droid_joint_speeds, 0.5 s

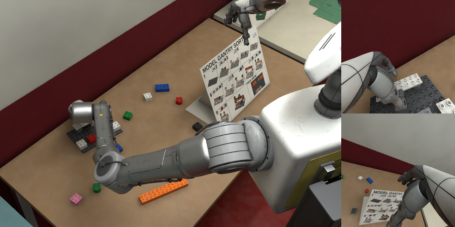R joints 92 50 -58 110 -110 97 -103, 560 -54 500, 0 0 -100, 100 0 0, 104, tips 9 -10 133, 25 112 135, 7 113 135, -11 113 131. L joints 27 40 -26 66 43 -38 37, 736 448 48, 12 -31 -94, -95 -31 -2, 23, tips 15 -24 122, 17 -78 124, 7 -47 80, -11 -43 71. Torso joints 930. Base. Camera -386 624 1306, 61 -30 -74, -37 -93 7

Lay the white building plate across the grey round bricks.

[0.00, 0.00, 0.00, 0.00, 0.00, 0.00, 0.00, 0.00, 0.000, 0.000, 0.000, 0.000, 0.000, 0.000, 0.000, 0.000, 0.000, 0.000, 0.000, 0.000, 0.00, 0.01, 0.00, 0.00, 0.01, 0.00, -0.01, 0.99, 0.006, -0.032, 0.000, 0.004, 0.032, 0.000, 0.000, 0.000, 0.002, 0.000, 0.000, 0.000, 0.000, 0.000, 0.000, 0.000]
